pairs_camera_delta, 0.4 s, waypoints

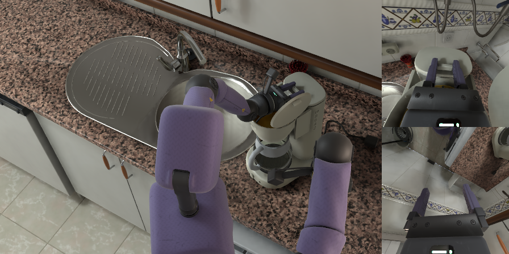R 260 147 1091, 10 60 79, -8 -79 61, 68. L 308 -110 1644, 85 -36 39, 53 64 -55, 30. Camera 1625, -10 -60 -80

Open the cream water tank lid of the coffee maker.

R: position x=+0 y=+0 z=+0 | L: position x=+0 y=-3 z=-4 rotation rx=+2.7 ry=+3.4 rz=-2.8 grip=-29
